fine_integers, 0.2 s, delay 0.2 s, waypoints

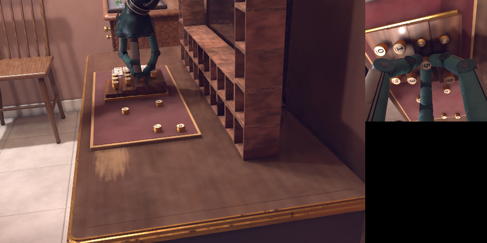R 378 -226 821, 1 -1 -100, -7 -100 0, 10, tips 0 -15 151, 12 7 151, -10 6 151. Base. Camera -482 -825 1143, 80 45 -41, 47 -88 -5
37828,-22632,82082,31348,-1045,162,1048,0,-1473,15140,1201,693,15093,-1042,601,15055,0,0,0

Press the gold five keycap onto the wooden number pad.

37800,-22627,82193,31419,-1246,-72,2152,0,1228,13467,-1906,-1132,12593,1897,-1142,12644,94,0,2
